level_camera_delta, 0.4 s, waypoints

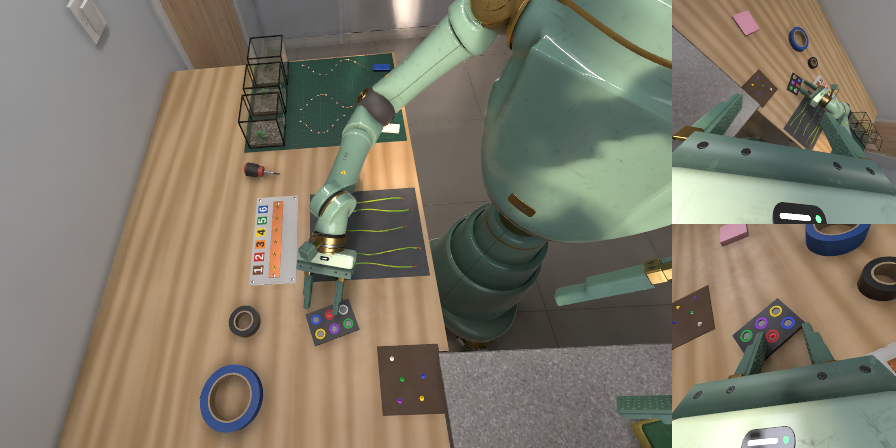R -78 679 172, -16 61 -78, -98 2 22, 50. L 233 359 42, -68 73 -1, -44 -40 80, 110. Camera 700, -6 88 47, 100 7 0

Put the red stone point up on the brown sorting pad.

R499498490 L500500500
